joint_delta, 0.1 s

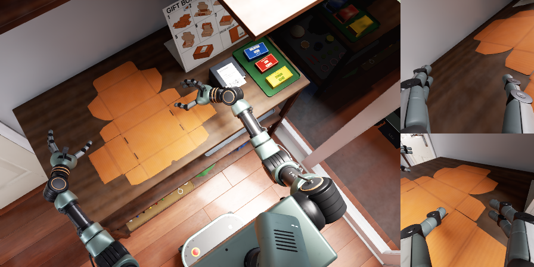R joints 23 12 79 58 -56 38, 697 -185 920, 69 58 -44, 64 -77 -3, 80, tips 0 -49 145, 12 48 147, -12 48 147. L joints 35 17 59 64 -47 7, 771 288 932, 80 -43 -42, -59 -69 -42, 126, tips 0 75 145, 12 -73 147, -12 -73 147. Torso joints 719. Base. Camera 158 93 2089, 28 -20 -94, -56 -83 1

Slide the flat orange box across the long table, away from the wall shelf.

R501500499500500500500t500500500i500500500m500500500 L518501443582484501500t500500500i500500500m500500500 B500500500
